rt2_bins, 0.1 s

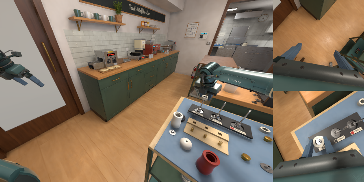R 665 -297 995, 34 -34 -88, -71 -70 0, 34. L 444 695 1084, 39 0 -92, 3 -100 1, 110. Base. Camera 117 19 1312, 84 18 -51, 21 -98 0

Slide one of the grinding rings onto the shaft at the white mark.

0 128 128 114 128 128 128 255 128 128 128 128 128 128 0 128 128 128
